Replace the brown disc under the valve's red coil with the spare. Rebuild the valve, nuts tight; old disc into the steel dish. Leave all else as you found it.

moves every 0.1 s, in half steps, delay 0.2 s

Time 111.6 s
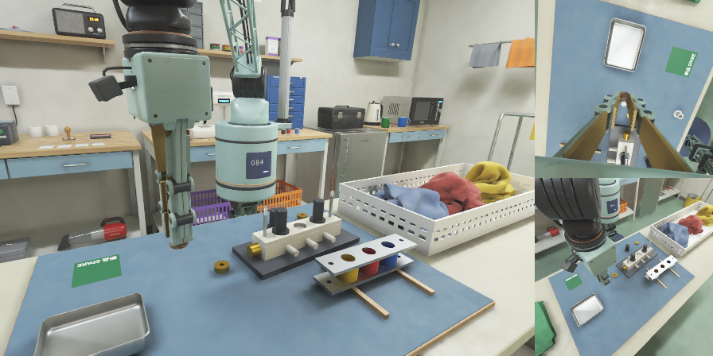C517 R467554347501600503443499582018e473407445

R431540438
R451548455
R474546475
R491538489
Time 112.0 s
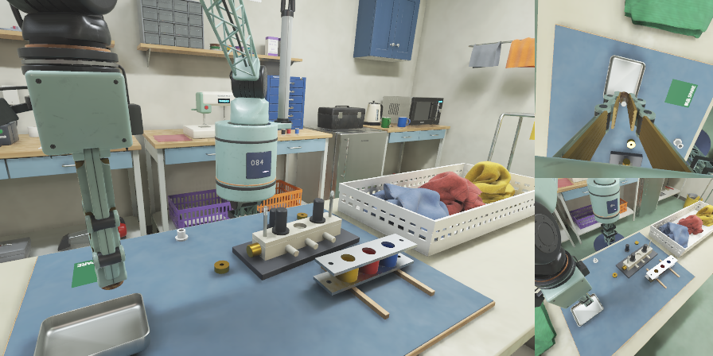C517 R449561332502600503443499582018e462427436

R500520497
hold
R503498500
hold
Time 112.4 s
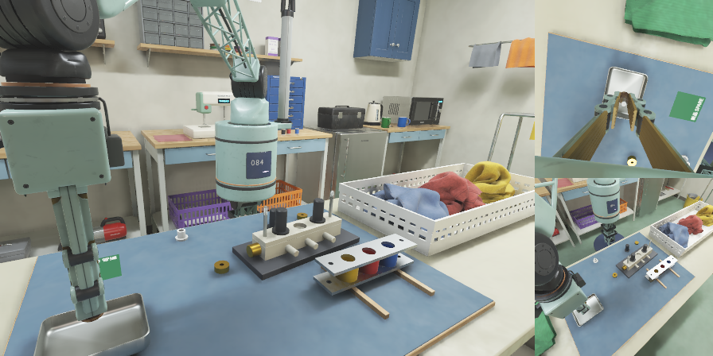C517 R445569328501600501443500582018e460433433

hold
hold
R500514500
R500528503
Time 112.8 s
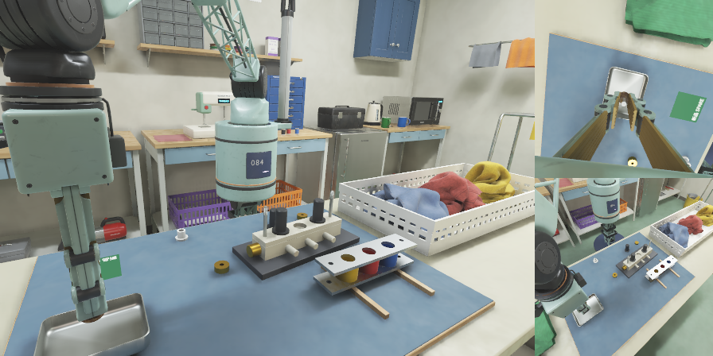C517 R446569328500600500443500582018e461433433

R500538503
R500536500
R500530500
R500524500500500500512
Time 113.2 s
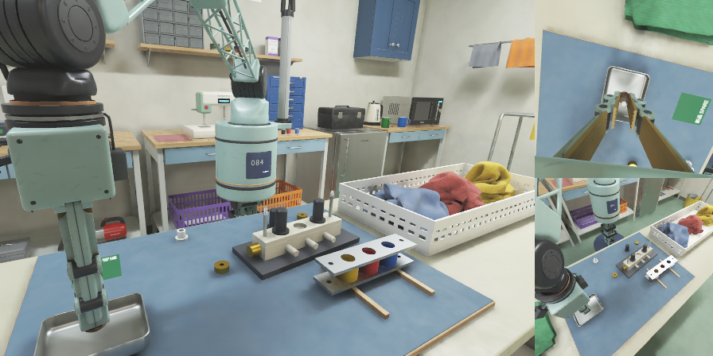C517 R446574329500600501443500582018e461435432

R500512500
hold
hold
hold
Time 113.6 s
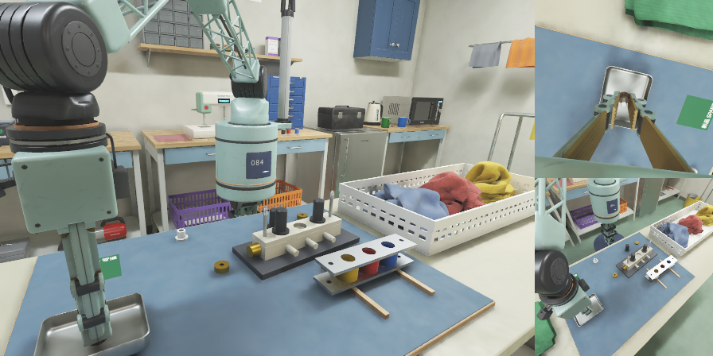C517 R446579329500600501443500582026e460439431

hold
R501494502
R501486502
R500482500
